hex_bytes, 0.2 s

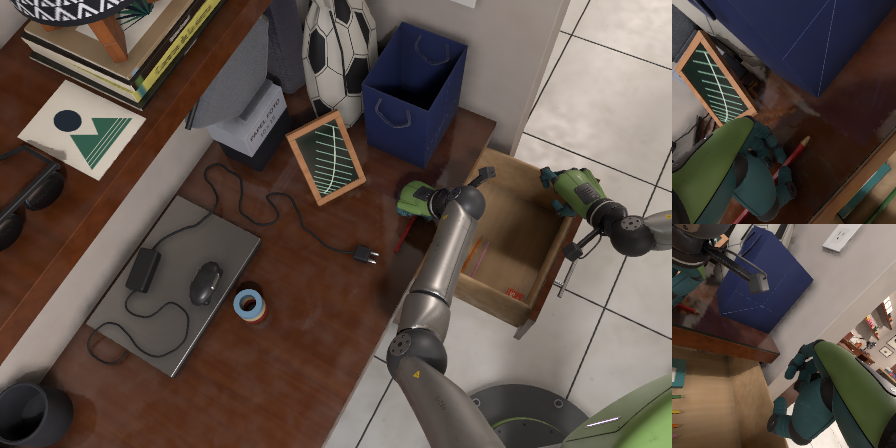R 332 1144 537, -19 91 38, -41 -42 81, 14, tips 18 26 106, 17 67 107, 6 44 74, -9 40 66, -21 39 59. L 60 1221 543, -10 99 -4, 72 4 -70, 0, tips 17 -35 106, 19 -55 107, 6 -44 69, -10 -41 61, -22 -40 55. Camera 1447, -9 92 39, 100 10 0

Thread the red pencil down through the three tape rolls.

800800800800800800D968008008008008008008008008008008008008008008007EF7FA759800800800FFF800800800800800800800800800800800800800800800
